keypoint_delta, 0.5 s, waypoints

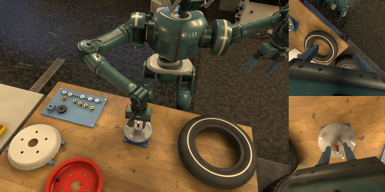R 10 800 502, 1 100 0, -99 1 16, 41. L 517 553 638, -16 99 -5, 96 17 20, 110. Base. Camera 894, 4 76 65, 100 -5 0

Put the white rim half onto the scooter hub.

R500500500 L534558490439511526467465479
